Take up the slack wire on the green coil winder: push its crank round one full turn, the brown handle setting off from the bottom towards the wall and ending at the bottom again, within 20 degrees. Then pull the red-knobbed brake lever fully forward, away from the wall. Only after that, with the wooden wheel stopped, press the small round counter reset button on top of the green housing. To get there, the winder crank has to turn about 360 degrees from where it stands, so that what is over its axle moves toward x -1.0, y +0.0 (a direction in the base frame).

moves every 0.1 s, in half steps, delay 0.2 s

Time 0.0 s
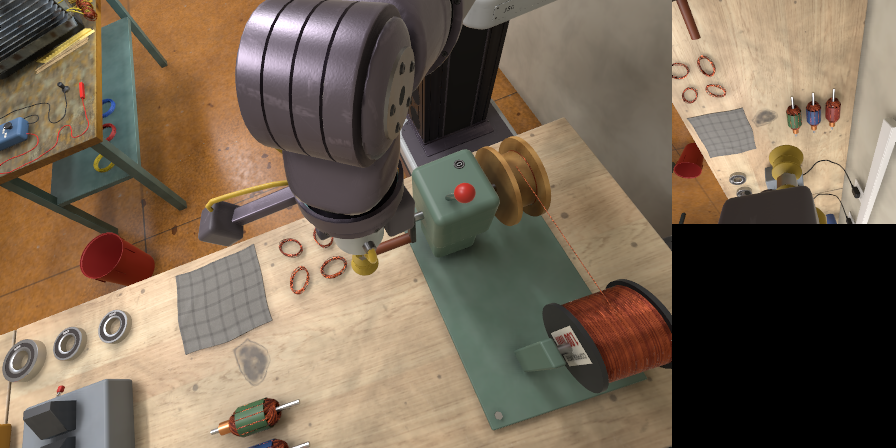C563 R487580276494599486540490409040e498541304

hold
R499500506499504497500
R496500516498512495500
R492504528498520490500
R490508536498526487500
R487514541497530485500
R485518544496534482500
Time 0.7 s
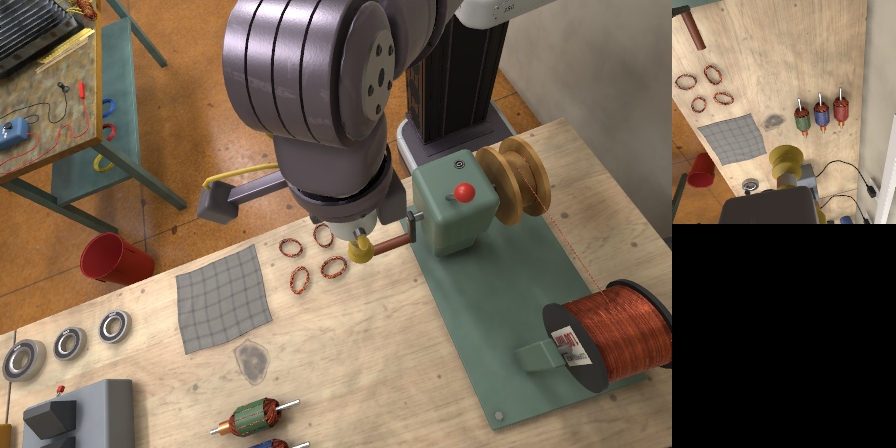C563 R486580280498599486530487406040e496542307

R485524544497536480500
R487526541499536481500
R488528539499536481500
R489528537500534479500
R489530537502534479500
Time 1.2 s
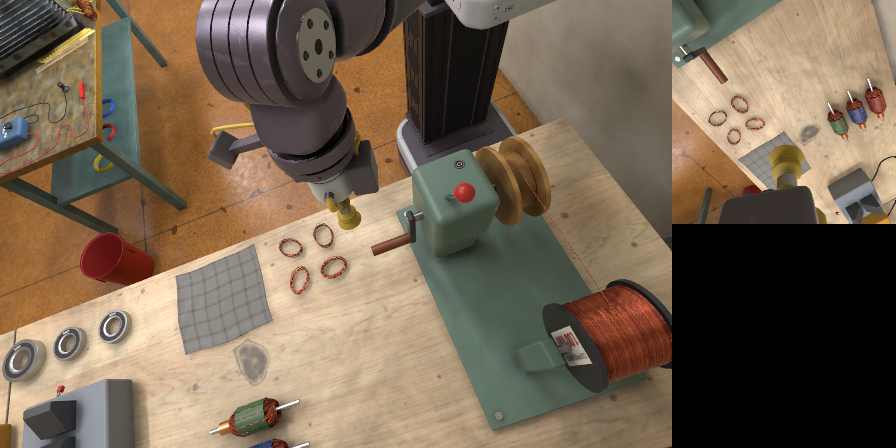C563 R482586291509598482498482402040e489547319

R487532536502534479500
R488532535502534479500
R488532535503534477500
R489532533505532478500
R489534533505532478500
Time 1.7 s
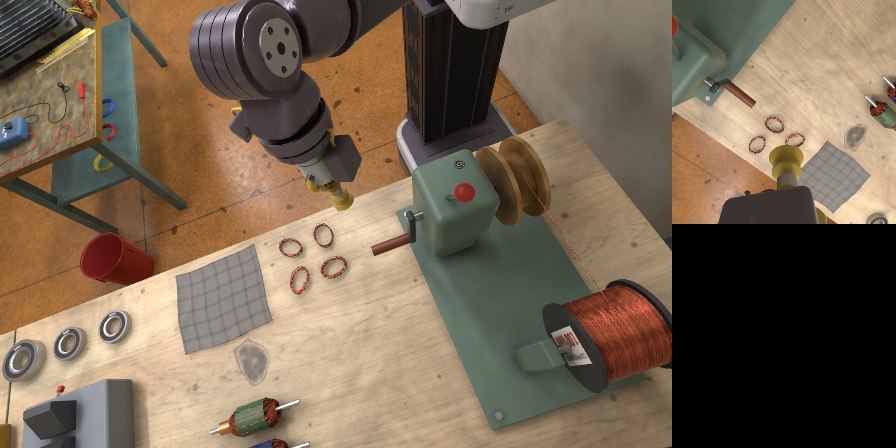C563 R479593300521595479465487407040e482555330

R490534531507532479500
R491534529508532477500
R491536529509532475500
R491536529509532475500
R489534528510530476500
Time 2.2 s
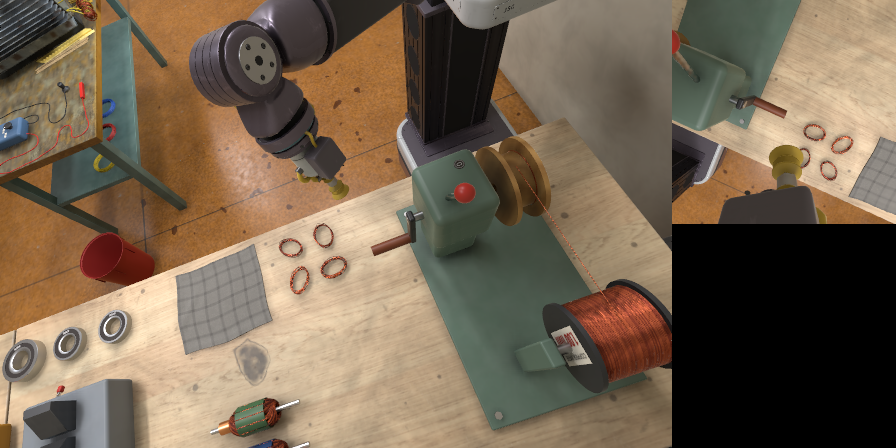C563 R477602308534591476439502421040e475565339

R492534528510530476500
R491536525510528476500
R490538527513528475500
R493536526513528475500
R493538526516528474500
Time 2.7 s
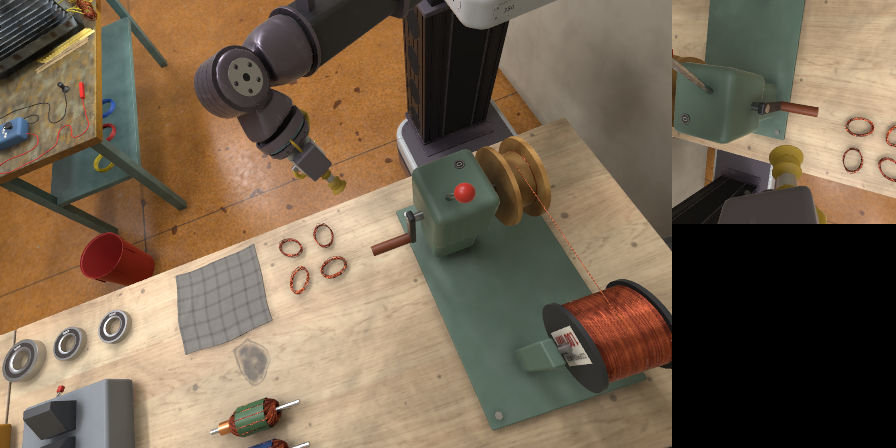C563 R475611315546584473423523441040e468576347

R494536524516528474500
R493536521516526474500
R492536523517526477500
R492538523518526475500
R495540522519526474500
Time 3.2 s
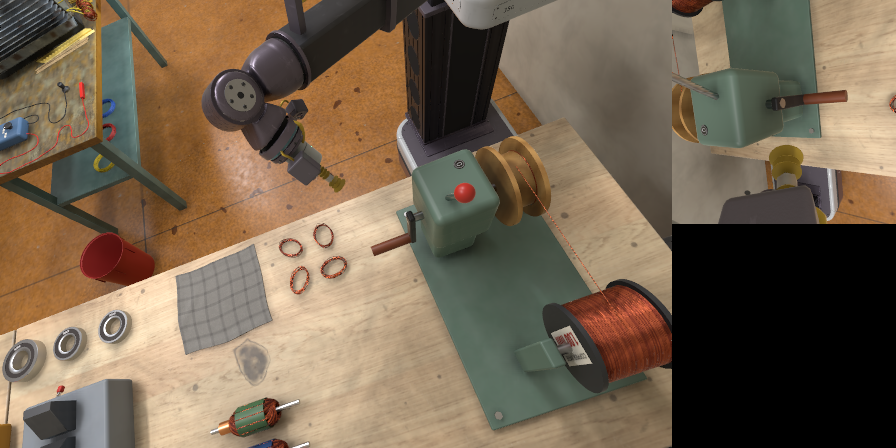C563 R473621321558576471419548465040e462588353

R493538521520524475500
R494538520520524475500
R496532516517520480500
R500520509510510490500
hold
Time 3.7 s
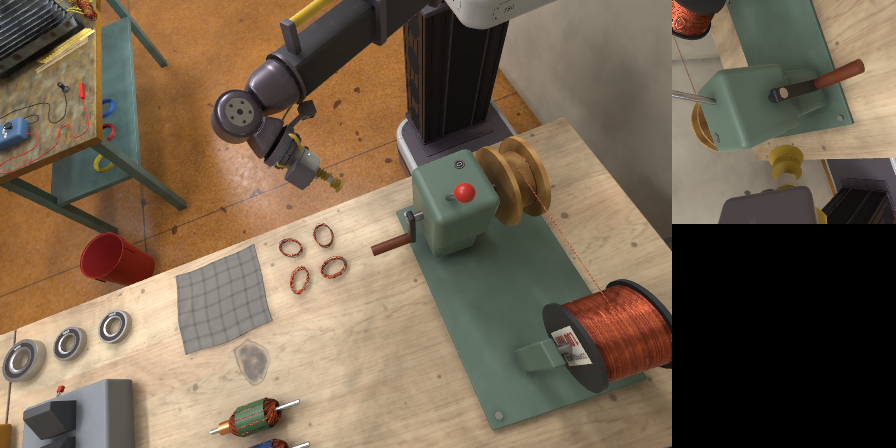C563 R471630326567568470427567490040e456600359

R500500500500500500500
hold
hold
R501510503498512499500
R500520504497524496500
R502530510499532493500
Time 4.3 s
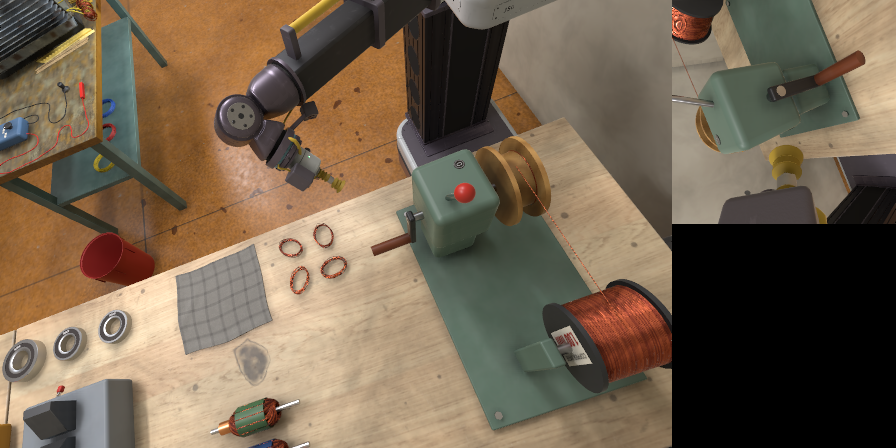C563 R471633327568566469430571497040e455603360

R502532508504534488500
R501532507511532483500
R501530507516528479500
R498530508519524476500
R501528507522522475500
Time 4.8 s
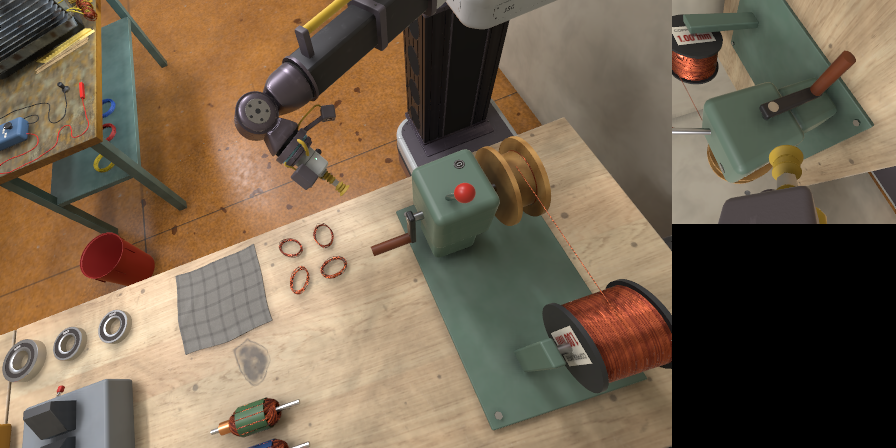C563 R471640329564562454439577518040e458611369

R501528507524518476500
R501526507525516475500
R499524506526514473500
R501526507526512473500
R502528505526508473500
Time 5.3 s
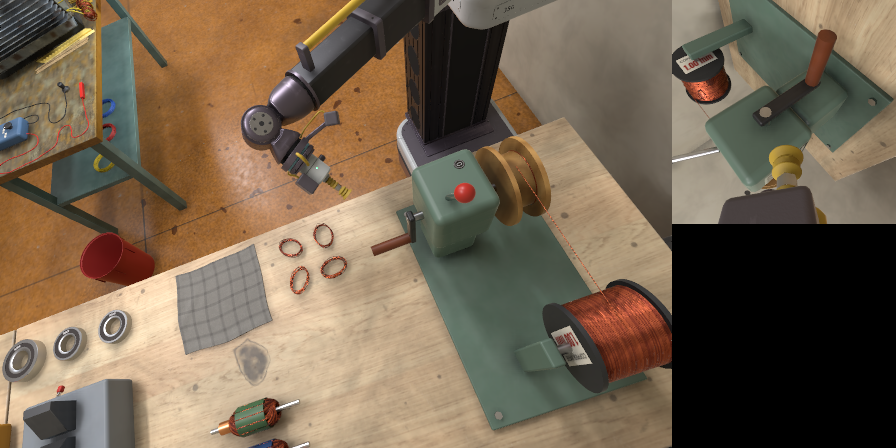C563 R471647331569556454462582543040e456619371

R502526505527504474500
R499526506527502474500
R501526507527500476500
R501522507522500480500
R502520505517498484500
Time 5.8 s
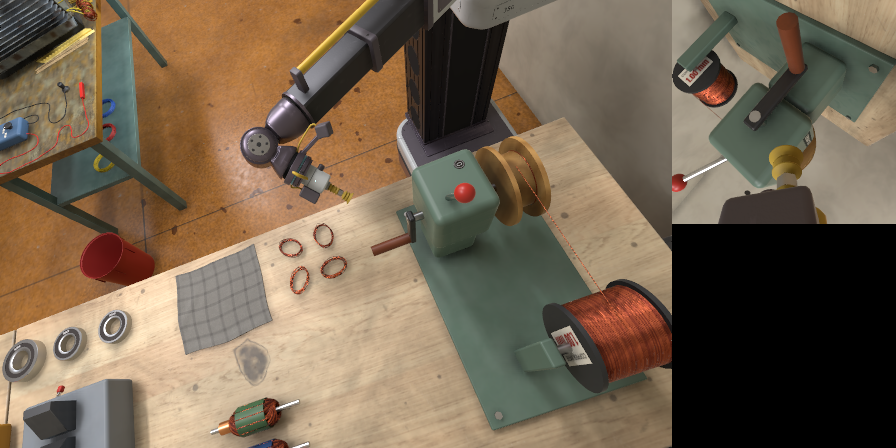C563 R471654333578549462482576562040e452628368

R501512503510498490500
hold
hold
hold
R507518495
R516538488503502499500
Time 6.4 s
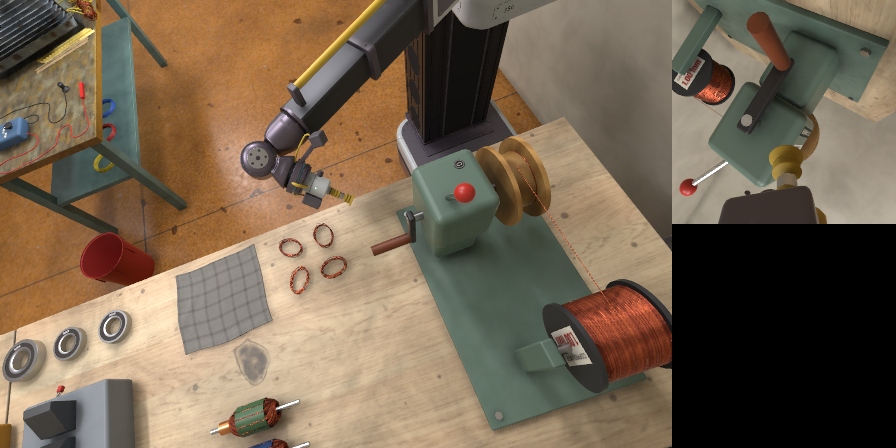C563 R472658334584544469491569572040e449634366

R522556480505504498500
R525564475505504498500
R525566470504502497500
R525562466503502499500
R522546459
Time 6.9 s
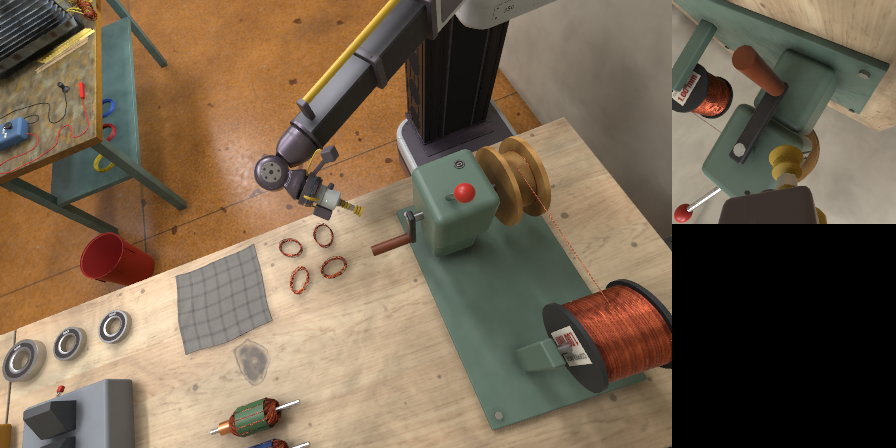C563 R476668330584544468493567574040e453643363

R519532456
R516520452
R517512450499498502500
R517502446497498501500
R519498438495498502500
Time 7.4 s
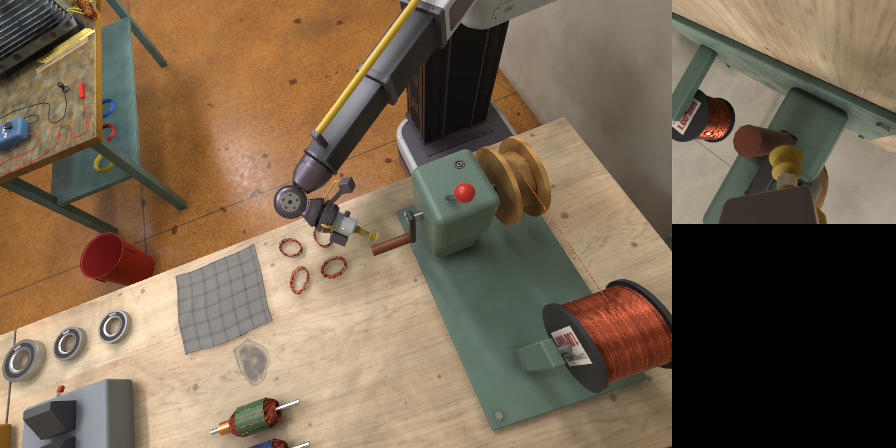C563 R481679320584544468494566575040e457653353

R520488433495498502500
R520480432495496502500
R518468432494496503500
R514458440492496502500
R512446448492496502500
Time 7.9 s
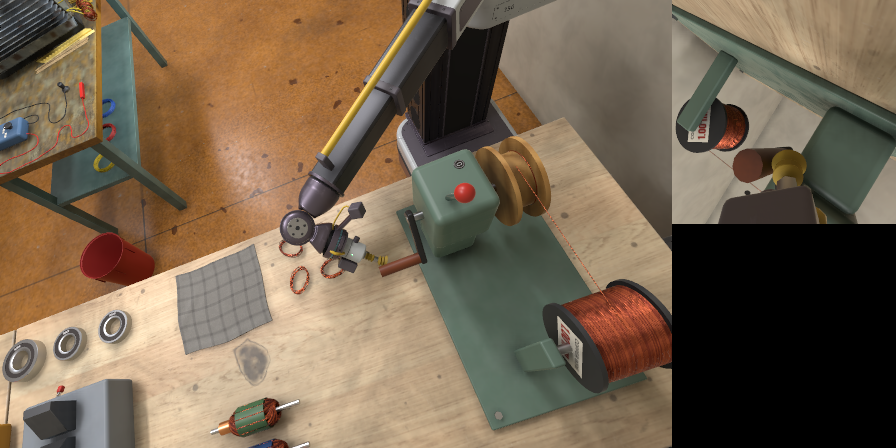C563 R486677304584544469491569572040e460652339

R511440458492496502500
R508432468491496504500
R508430477492496502500
R505426491492496502500
R502426505492496502500
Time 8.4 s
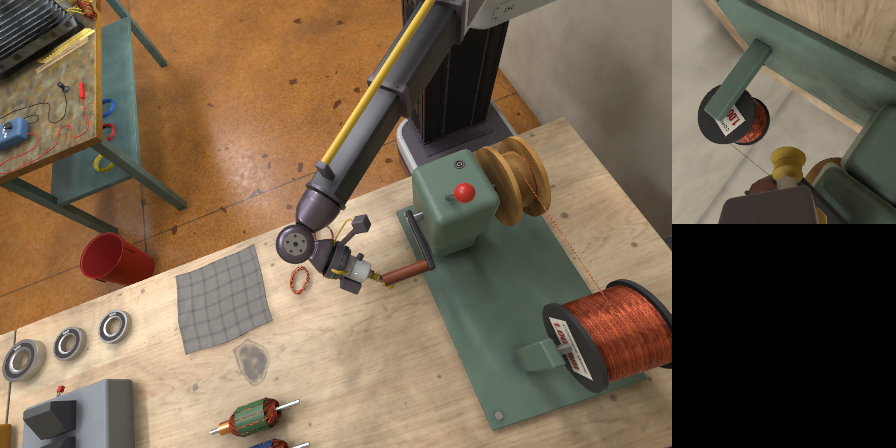C563 R488664292584544468486574566040e462640328

R496426520494496503500
R492432532495496502500
R489438546
R487448554497498501500
R484458564
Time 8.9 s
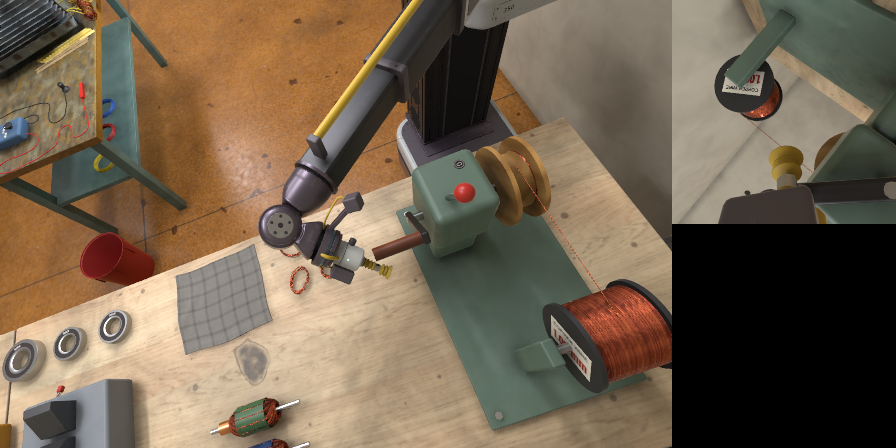C563 R488646294584544468483577561040e462624330

R482468568
R480478571
R477486574502502501500
R479500573504502500500
R479512573505504498500
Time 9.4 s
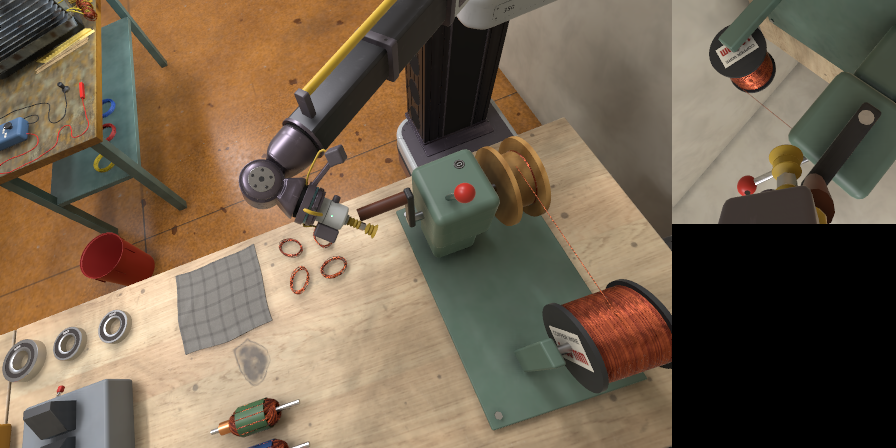C563 R483636309584543469482578560040e458615344

R484524568506504497500
R484534564508504498500
R488544557508504498500
R487554550509504496500
R490562540511504497500
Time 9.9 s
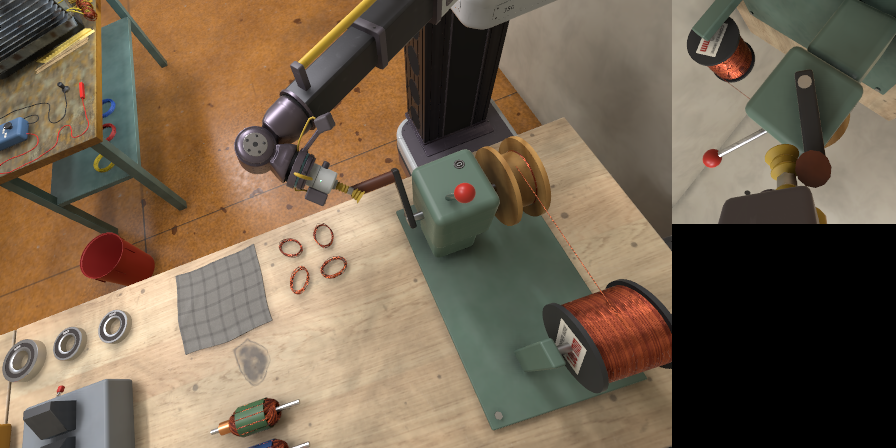C563 R479640327584544468485576564040e455619360

R490568527511506497500
R496574512510506498500
R500574500508504498500
R505574487508504498500
R506570476508504498500
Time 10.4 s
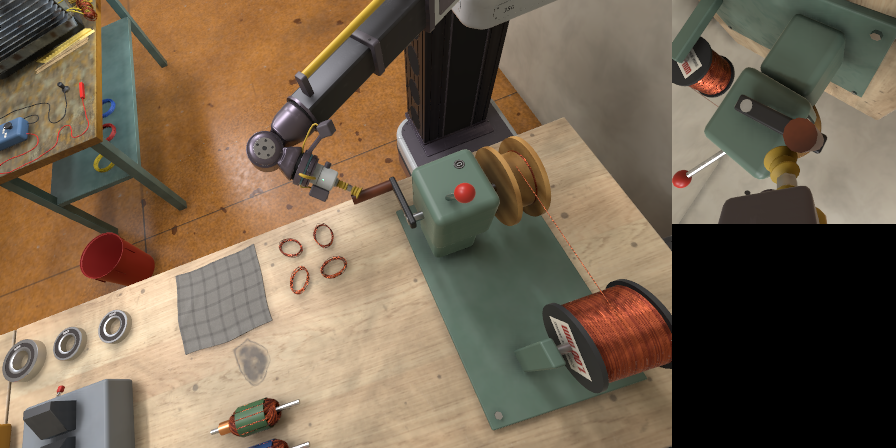C563 R476656335584544468490570570040e453633368

R509564466
R514558457503502499500
R515548451
R516538449
R514524457
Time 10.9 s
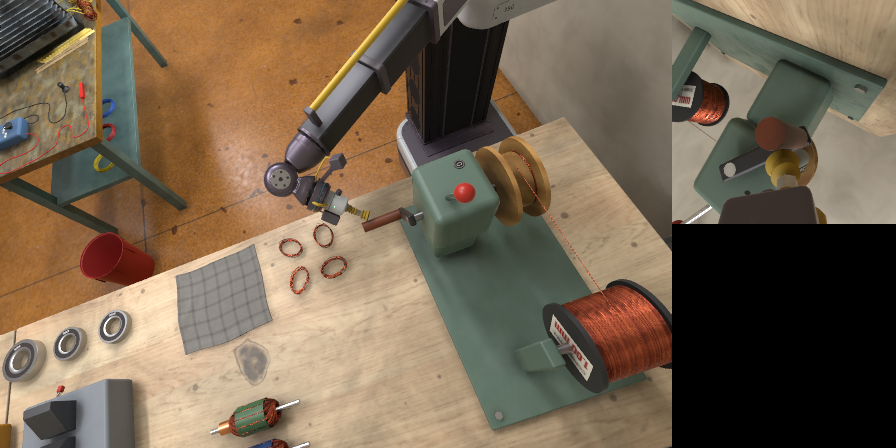C563 R478673329584544468493567574040e455648362

R511514467
R507508479
hold
hold
hold
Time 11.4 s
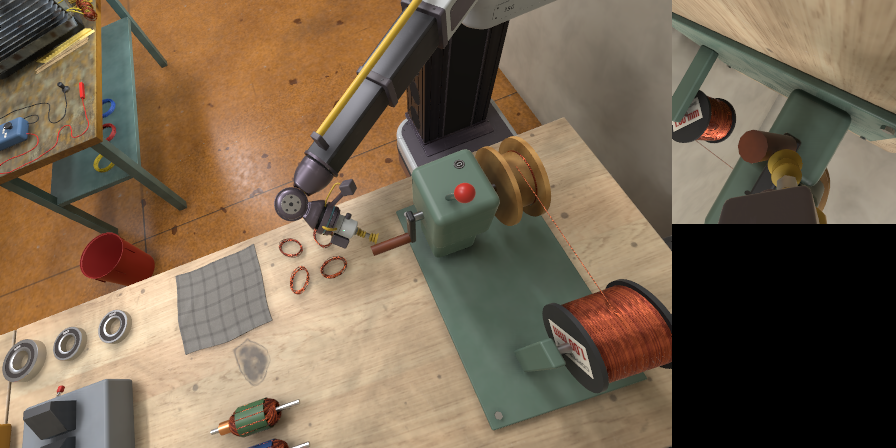C563 R481679319584544468494567574040e457653353

R488482510507504504500
R476462519514508508500
R474434515518512514500
R478414502520514517500
R489404487522516523500
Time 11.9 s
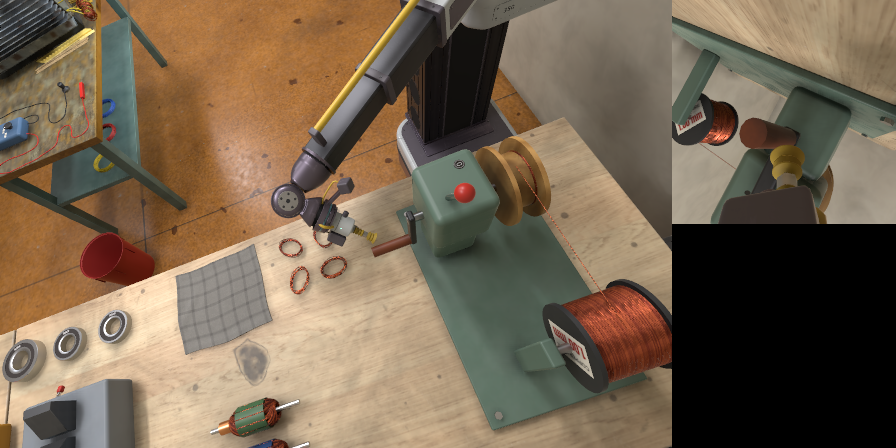C563 R479676321582547468494563578040e456649355

R499406477523518526500
R510414469522518527500
R513422466521518529500
R519428465518518530500
R522436467517518532500
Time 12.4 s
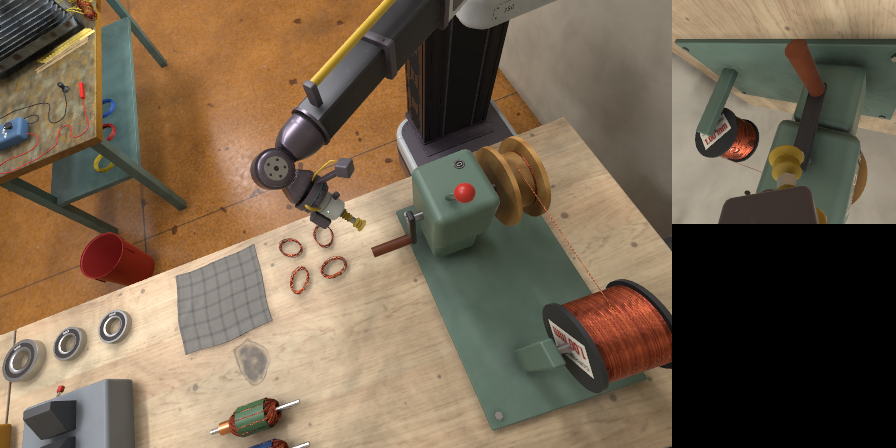C563 R477653318566568468495546589040e461620352

R526442468514518533500
R529444468514518533500
R530450469514518533500
R533452468513520534500
R537458470512518533500
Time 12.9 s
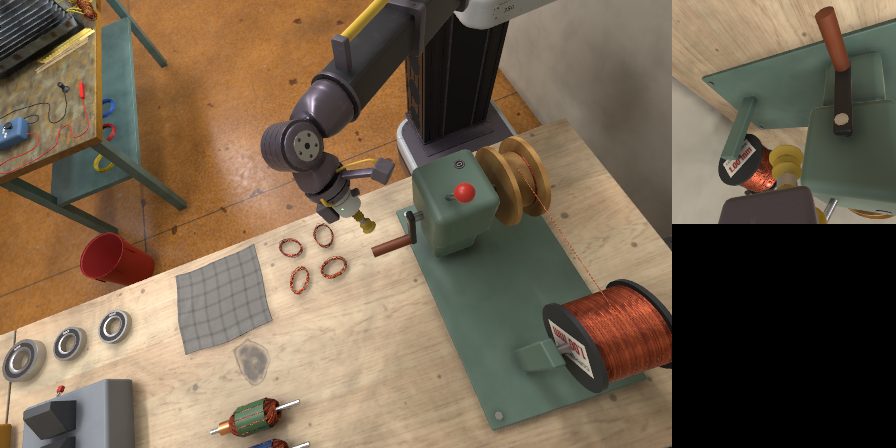C563 R482636309538588472499531595040e478597343

R540460471512518533500
R545464472512518533500
R548466473509520534500
R555474477509520534500
R562480481509520534500
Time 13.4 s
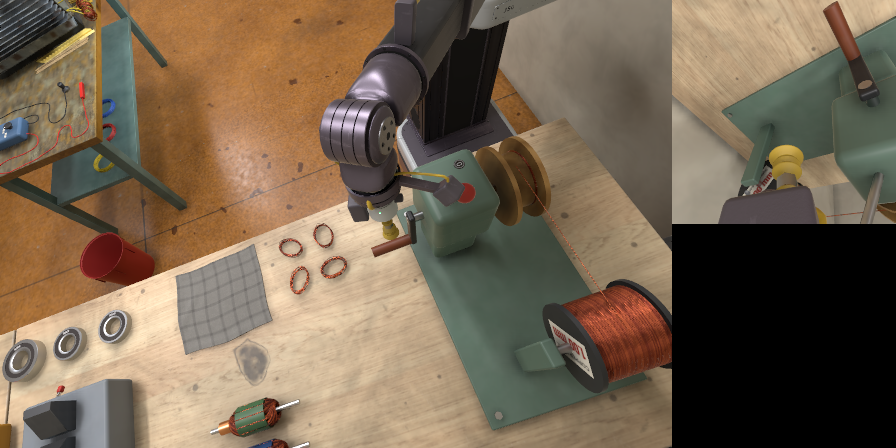C563 R492625301506598479508521597040e500584334

R567488488507522533500
R569498498505522532500
R562508510503522529500
R553516519501520523500
R540518523501518519500
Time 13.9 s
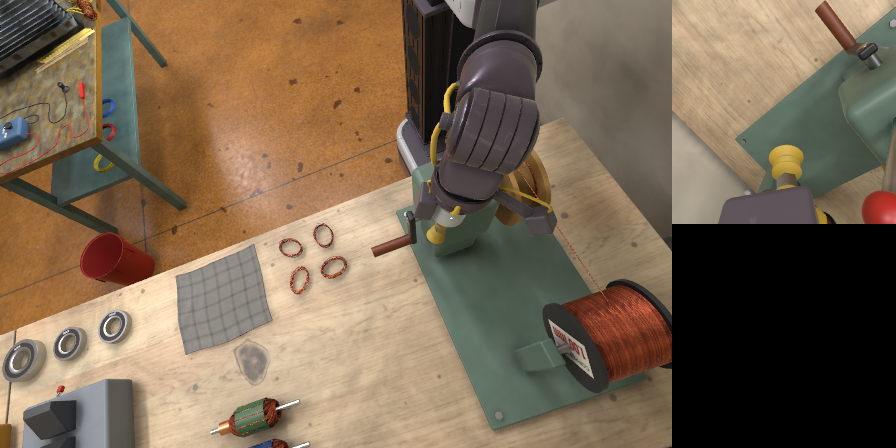C563 R508621297473596488520518596040e527581327

R527514521500514513500
R514508512501508507500
R504504505
R500502500500500500500
hold
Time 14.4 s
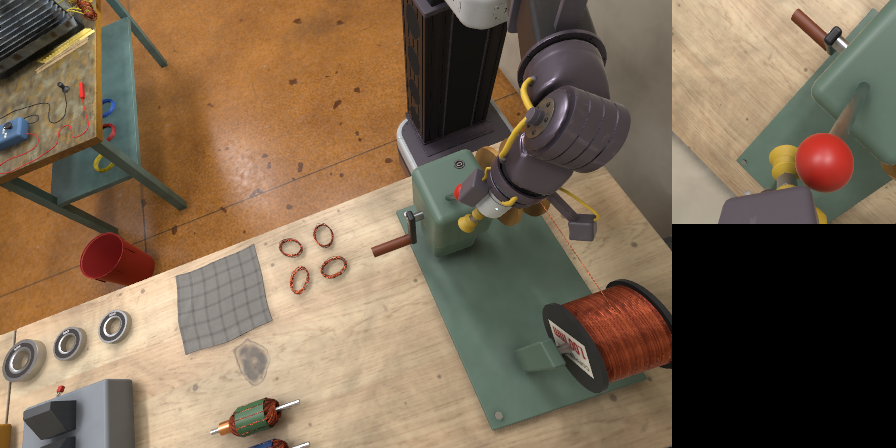C563 R517624302458590493531522593040e542586329

hold
R494496511500502500500
R491492522498502499500
R489488530496502498500
R489486530493502496500
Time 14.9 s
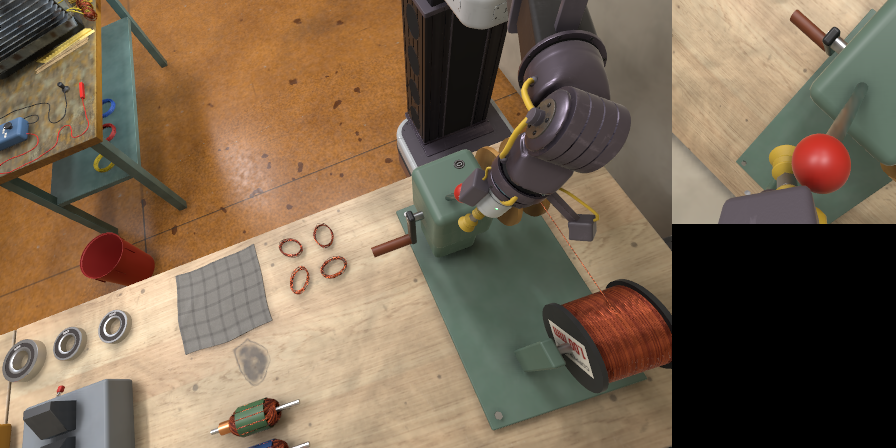C563 R517624302458590493531522593040e542586330

R488484535489502492500
R485480546482500488500
R480478559478500486500
R478480563476500485500
R478488563475498482500
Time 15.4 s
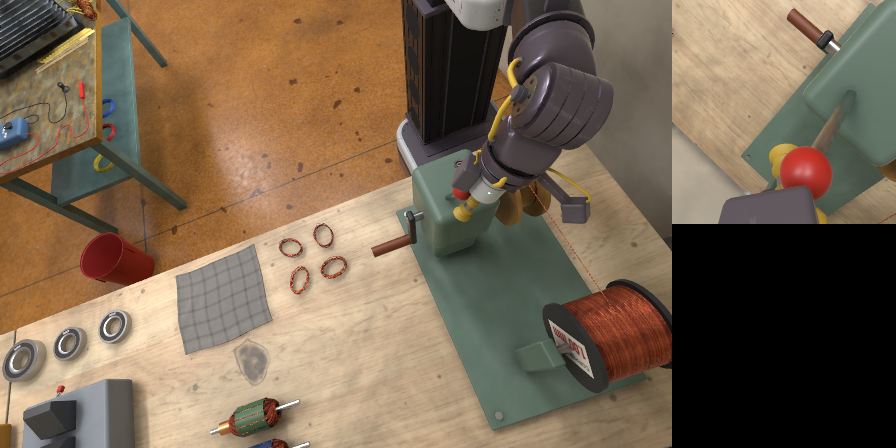C563 R516622306462592487533527590040e539583338

R479494561474498481500
R478500563475500480500
R480504559476500481500
R480508555476500481500
R482510551478500482500
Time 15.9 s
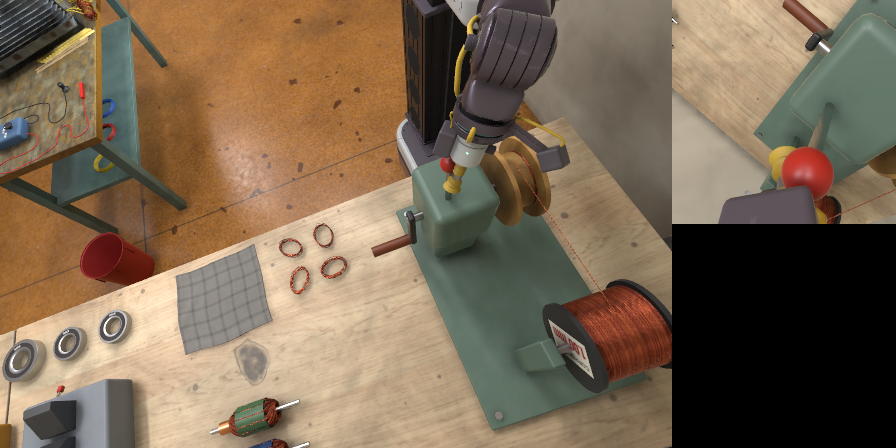C563 R513620315474592470538539584040e532582354

R485510542484500487500
R489508528
hold
R491506522
hold
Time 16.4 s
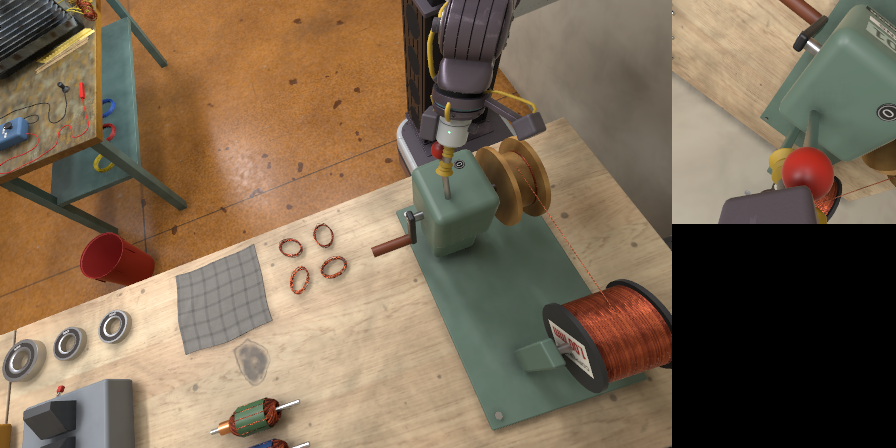C563 R512620321482590459543544579040e528584364

R490508524
R488510527
R489510530
hold
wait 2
R494504511496498498500
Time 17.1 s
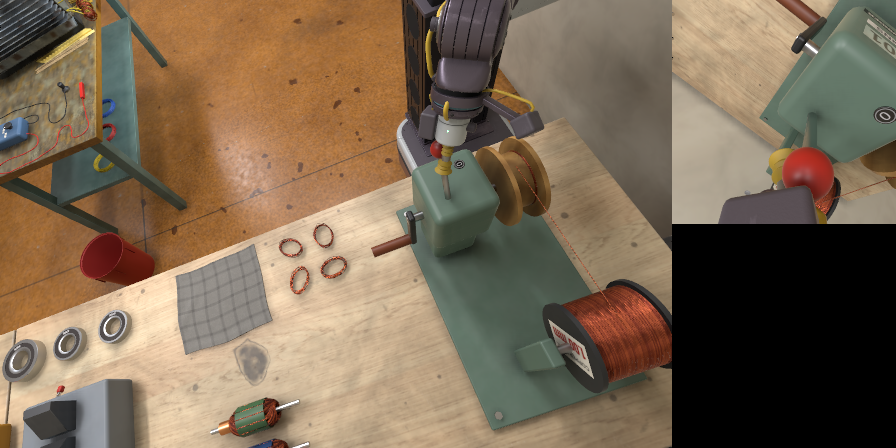C563 R512621322483590459543544579040e528584365

R500498500496496498500
R512494490496494500500
R527494487497492501500
R546498504499492502500
R552504525499492502500
R537522545498496499500
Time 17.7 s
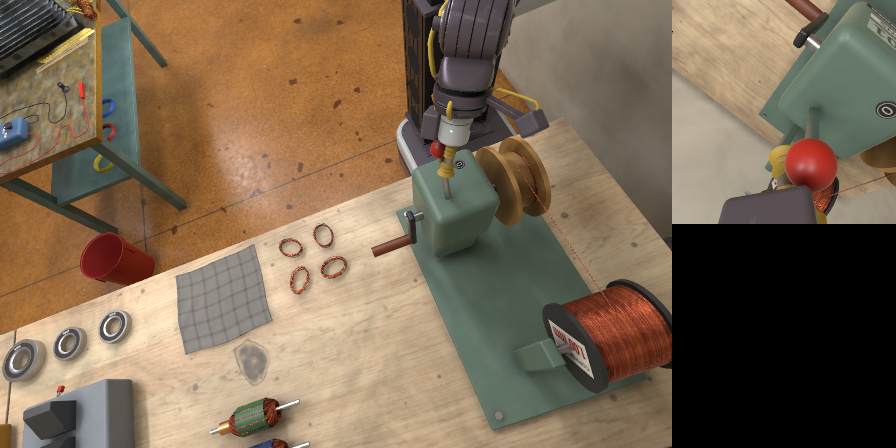C563 R513620321484589458541545580040e529584363

R518540551499500497500
R500550543500502496500
R489550528
R488544514501502498500
R493536505
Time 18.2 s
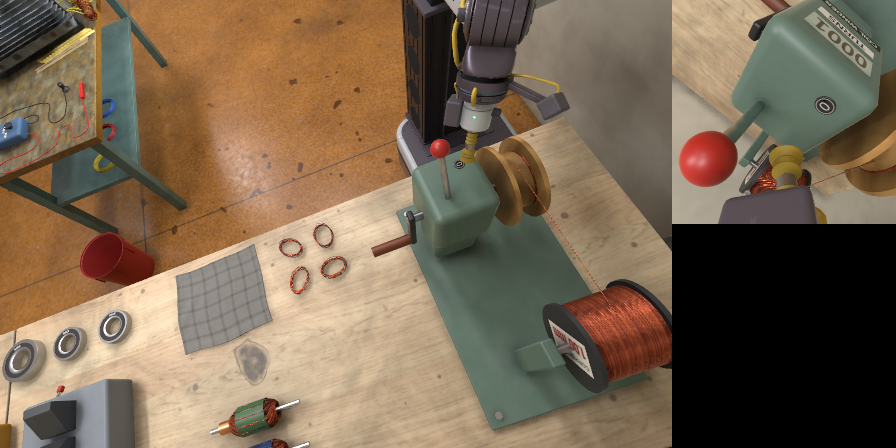C563 R521627330485589457539545581040e536590373

R496528503
R497526501
R498524499
R501522498
R502516501
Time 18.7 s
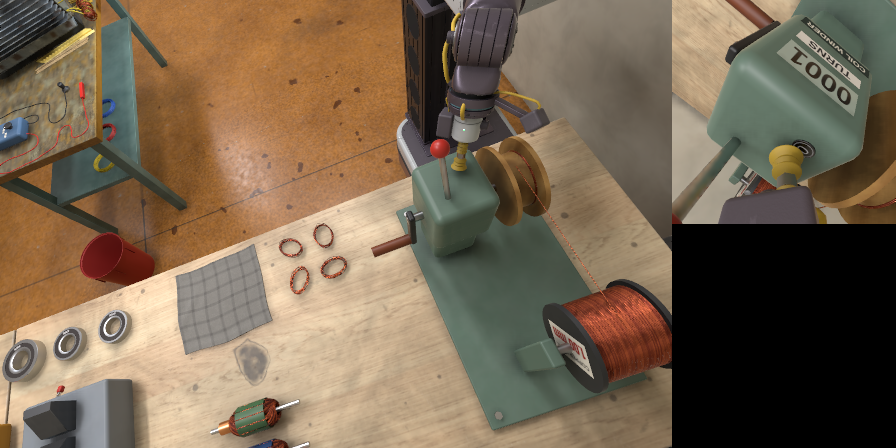C563 R520636332486590458540544580040e534598375

hold
hold
hold
R501486498
R500464500
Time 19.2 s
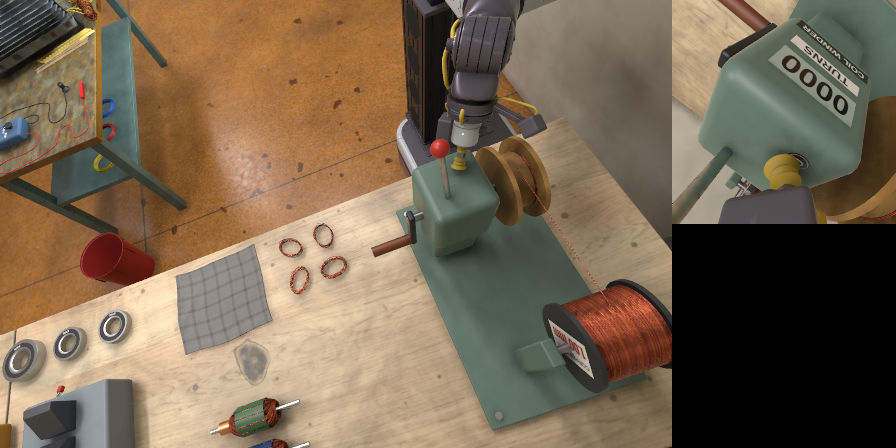C563 R520638332486590458540544580040e534599375

R501440503
R503424511
R506414519
R507414524
R508416527
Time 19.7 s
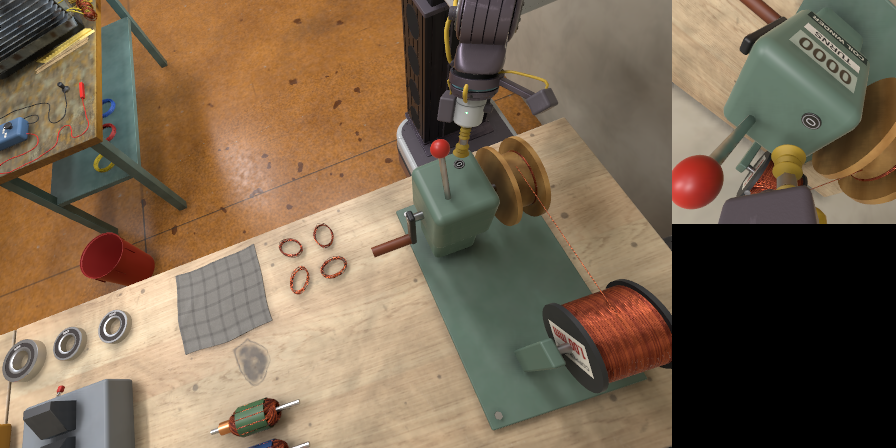C563 R520625333486590458540544580040e535590376

R509422525
R508432523
R507448517
R502472508
R501490503
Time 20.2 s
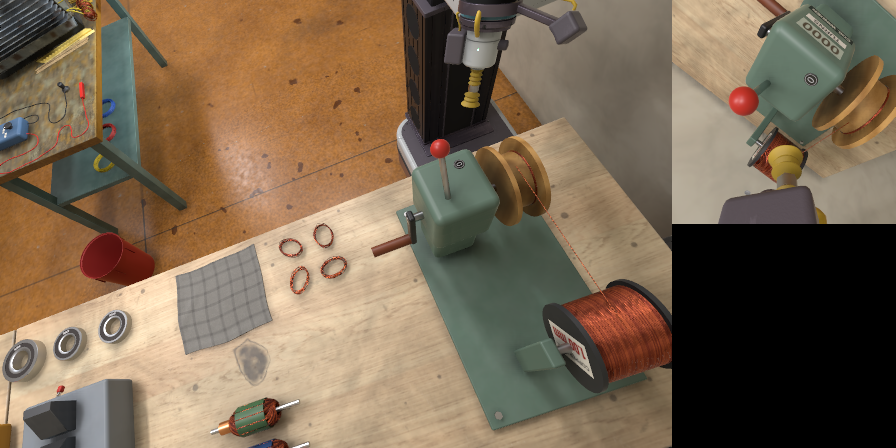C563 R522605340486590458540544580040e536573381

hold
hold
hold
hold
hold
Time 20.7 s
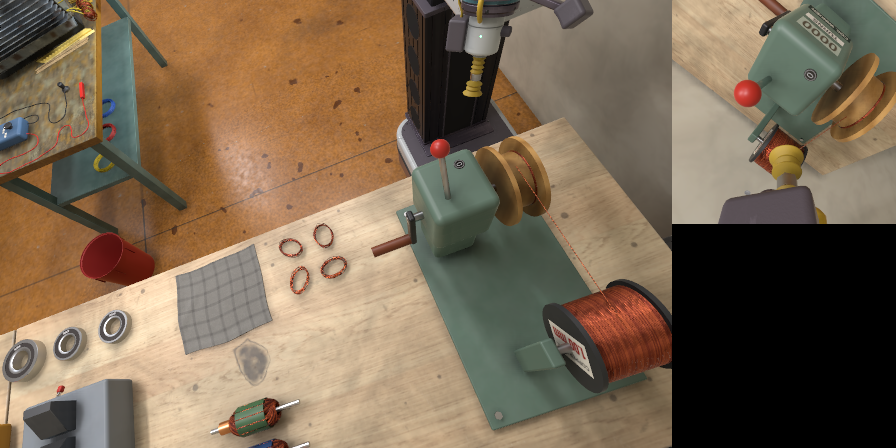C563 R523603340486590458540544580040e537570382

hold
hold
hold
hold
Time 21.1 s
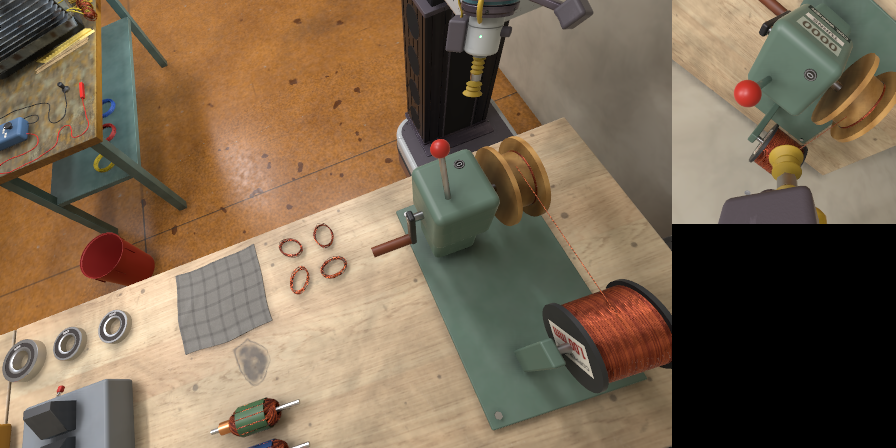C563 R523603340486590458540544580040e537570382

hold
hold
hold
hold
hold
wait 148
done
